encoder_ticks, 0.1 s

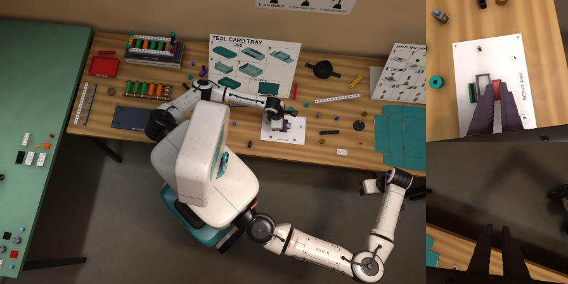R joints 104 68 -107 89 -85 86 -32, 470 -440 239, 0 -1 -100, -79 62 0, 16. L joints 53 16 -73 79 52 -68 -173, 521 -9 44, 21 -27 -94, -78 -62 0, 11. Torso joints 385. Base. Camera -59 -203 1524, 18 25 -95, 72 -69 -4
3232,2822,828,3058,1081,3028,1685,16,2648,2227,1218,2944,2635,1276,83,11,385,0,0,2048

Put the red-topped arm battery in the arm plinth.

3231,2822,828,3058,1081,3027,1685,16,2651,2227,1201,2934,2640,1293,85,0,386,0,0,2048
